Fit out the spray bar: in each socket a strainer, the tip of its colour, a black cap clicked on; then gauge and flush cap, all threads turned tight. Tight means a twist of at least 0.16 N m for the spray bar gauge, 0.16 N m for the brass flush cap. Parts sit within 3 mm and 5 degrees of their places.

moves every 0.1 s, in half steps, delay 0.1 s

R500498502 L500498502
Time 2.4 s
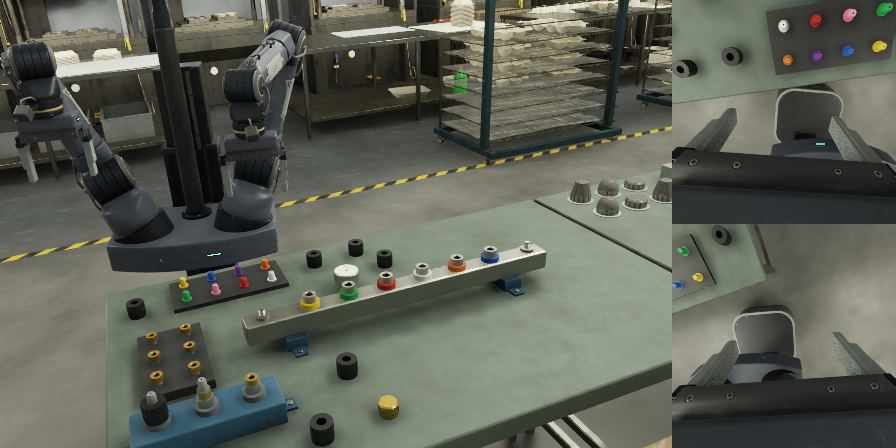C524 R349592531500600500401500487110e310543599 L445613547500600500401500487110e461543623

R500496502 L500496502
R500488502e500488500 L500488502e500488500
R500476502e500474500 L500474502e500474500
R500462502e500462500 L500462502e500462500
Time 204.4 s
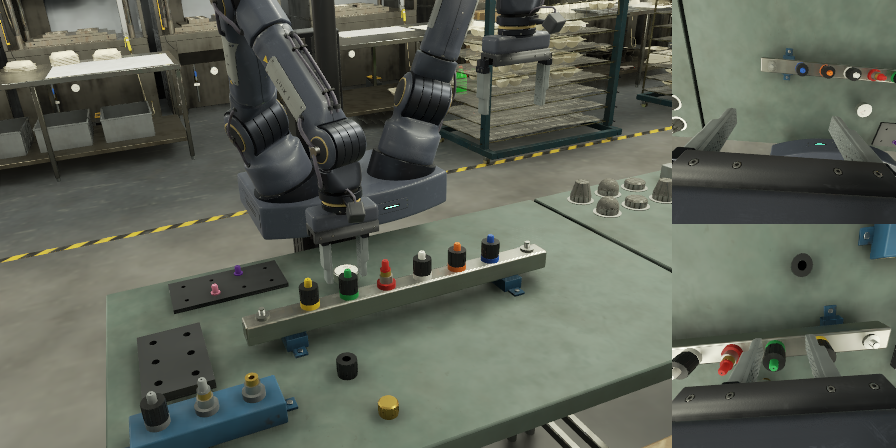C524 R492624462500600499406500466050e457508506 L573567513500600500406500465110e571497590

R494548417
R493552431
R496550452
R496546471
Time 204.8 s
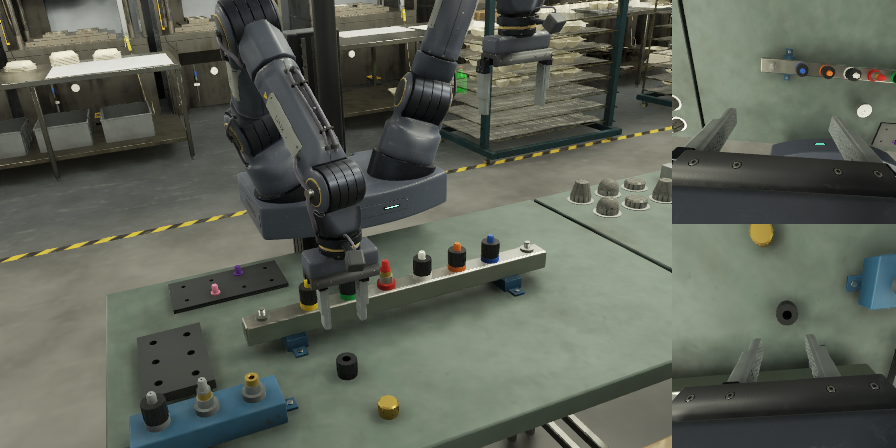C524 R491634445500600500406500466050e460520494 L573567513500600500406500465110e571497591

R499536485
R499524496
R500512500
hold
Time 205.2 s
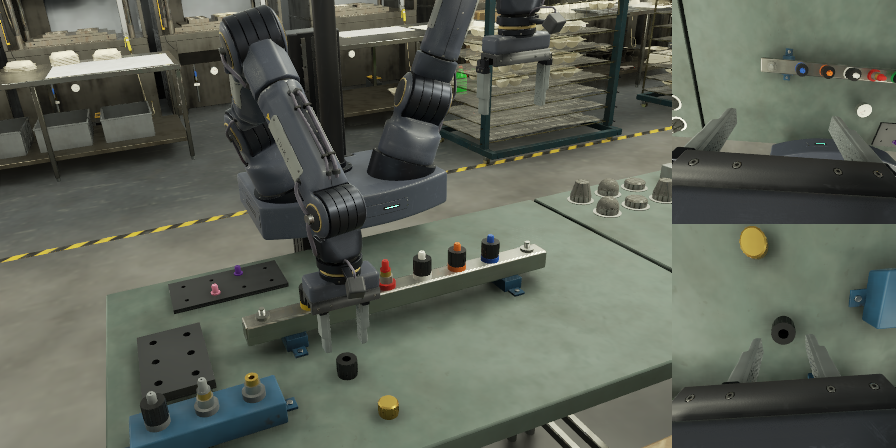C524 R491641442500600500406500466050e461526489 L573567513500600500406500465110e571497591

hold
R498502502
R500518502
R500534502
R500544502
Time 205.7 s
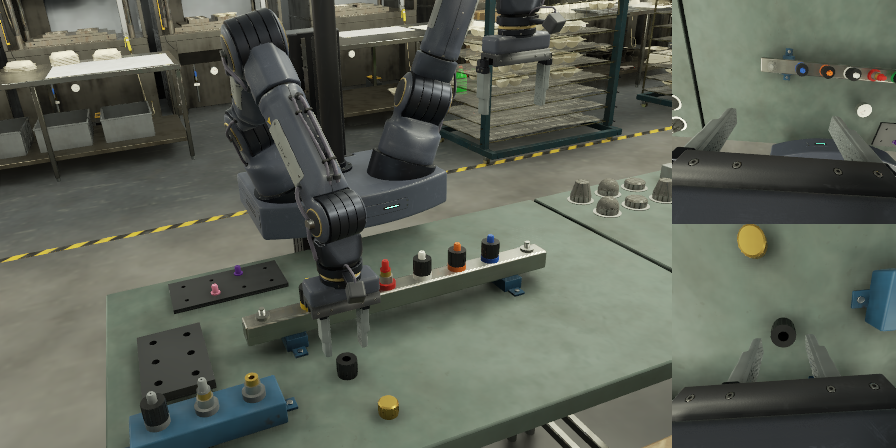C524 R491644442500600500406500466050e462528488 L573567513500600500406500465110e571497591

R498546502
R500534502
R500522500
R500508500
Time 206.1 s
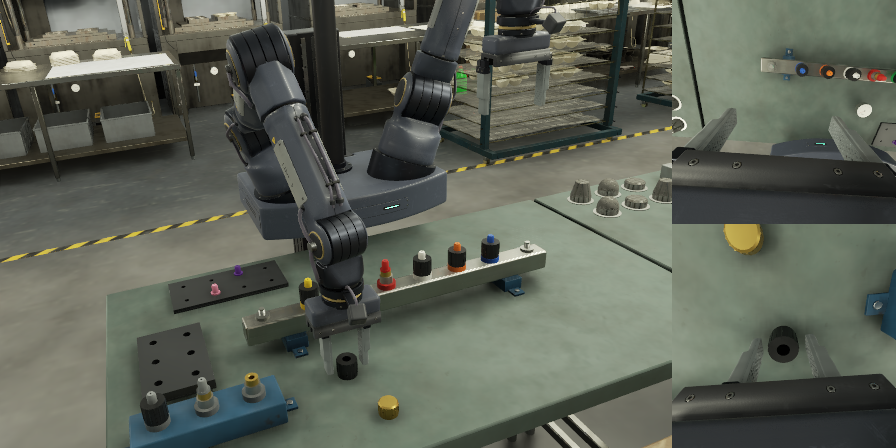C524 R491652442500600500406500466050e464533485 L573567513500600500406500465110e571497590

hold
hold
R500498502500500500472
hold
hold
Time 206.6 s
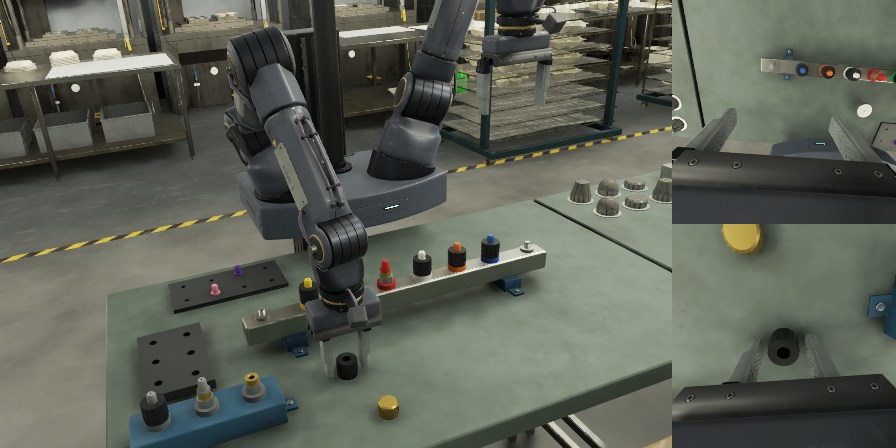C524 R491653442500600500406500466050e464534484 L573567513500600500406500465110e571497591

hold
hold
hold
R498490502
R498472502
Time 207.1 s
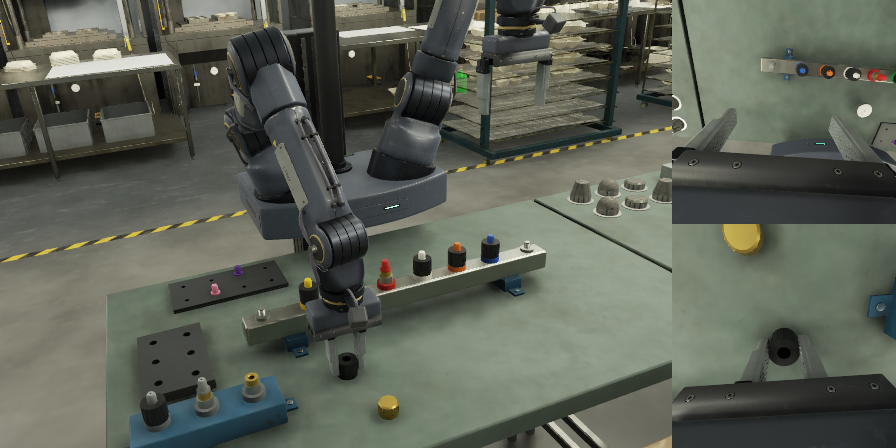C524 R491653442500600500406500466033e464534484 L573567513500600500406500465110e571497591

R501448506
R505426513
R511410525
R518402541
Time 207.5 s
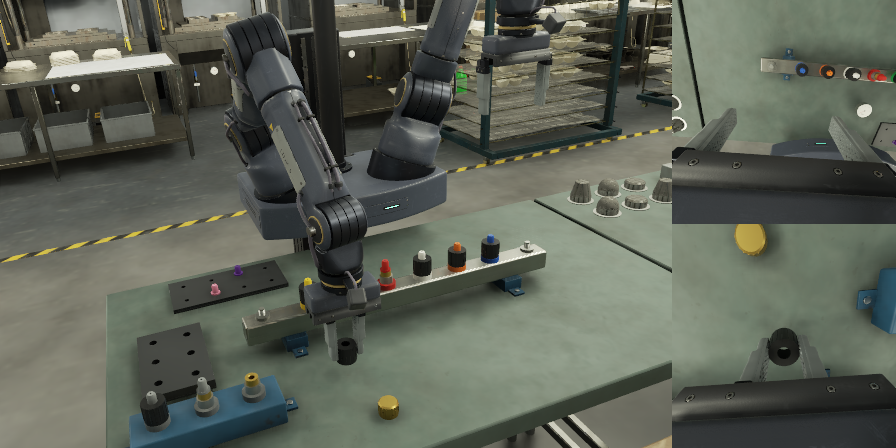C524 R491643443500600500406500466033e462528488 L573567513500600500406500465110e571497591

R528408561
R535420575
R540434589
R543450593
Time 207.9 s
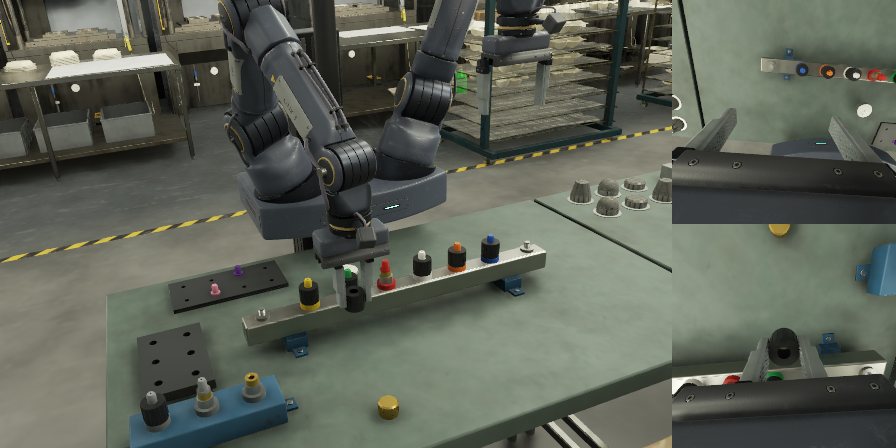C524 R497625454500600500406500466033e461514500 L573567513500600500406500465110e571497590

R543466593
R540478589
R532490577
R527498563
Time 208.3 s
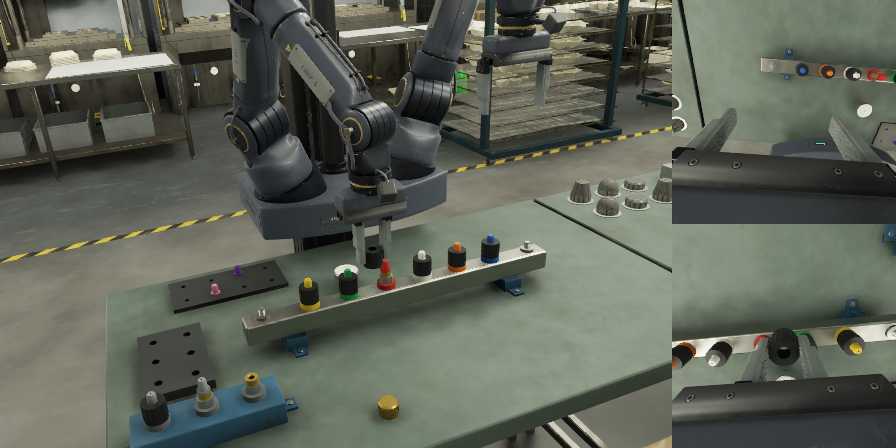C524 R506617472500600500406500466033e462506511 L573567513500600500406500465110e571497590

R521502545
R514506532
R506508518
R502504509
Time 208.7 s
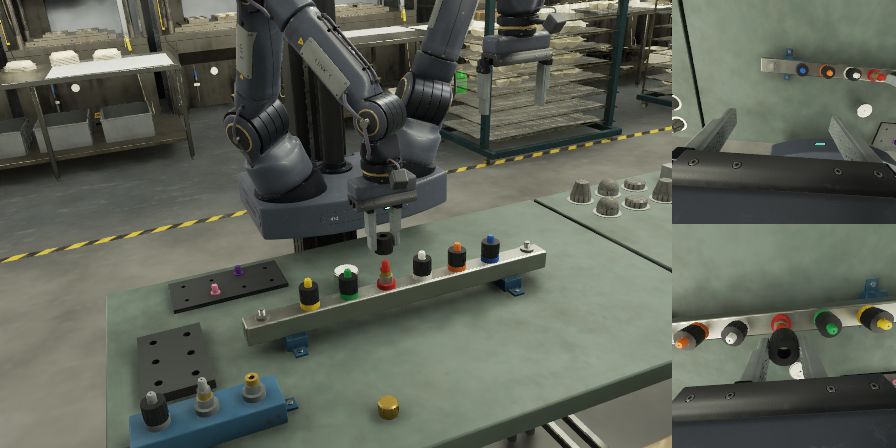C524 R510617481500600500406500466033e465504515 L573567513500600500406500465110e571497590

hold
hold
hold
R498516502
R498534502
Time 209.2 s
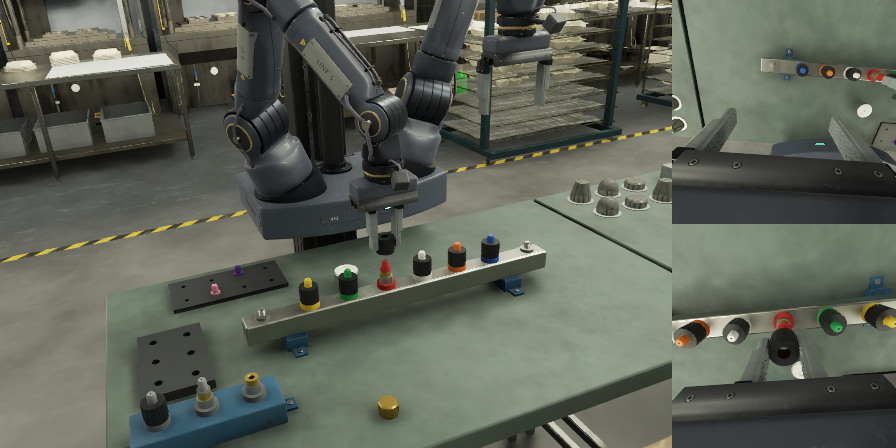C524 R511618483500600500406500466033e465504515 L573567513500600500406500465110e571497590

R498546502
R500546500498498500500
R500542502
R500536502
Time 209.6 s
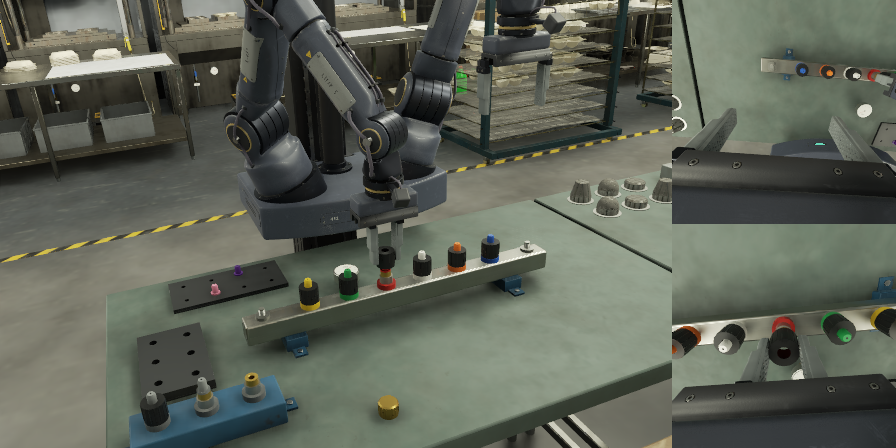C524 R511627483500600500406500465033e470508511 L573567513500600500406500465110e571497590

R500528502
R498522502
R498518502
R498518502
